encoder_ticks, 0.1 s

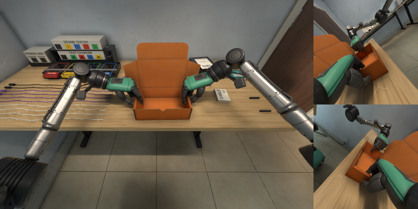R joints 67 37 -41 83 96 -84 -57, 564 -127 840, 0 13 -99, 1 99 13, 0, tips 15 37 123, 16 57 125, 7 45 63, -10 43 56, -22 42 51. L joints 52 24 -20 83 91 -86 -61, 563 84 838, 2 -41 -91, -3 91 -41, 5, tips 16 -35 123, 15 -64 126, 6 -45 62, -10 -43 56, -22 -42 51. Torso joints 155. Base. Head 0 31. Camera 194 0 1197, 71 0 -71, 0 -100 0
2814,2474,1577,2993,3139,1089,1396,0,15,37,123,16,57,125,7,45,63,-10,43,56,-22,42,51,2644,2325,1821,2995,3079,1069,1350,5,16,-35,123,15,-64,126,6,-45,62,-10,-43,56,-22,-42,51,155,0,0,2048,2049,2401

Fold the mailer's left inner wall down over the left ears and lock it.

2816,2471,1575,2985,3139,1088,1393,0,16,45,120,17,49,121,7,45,63,-11,43,57,-22,42,51,2651,2325,1799,2989,3054,1068,1356,0,16,-42,121,17,-53,122,6,-45,63,-10,-43,57,-22,-42,52,155,0,0,2048,2049,2401
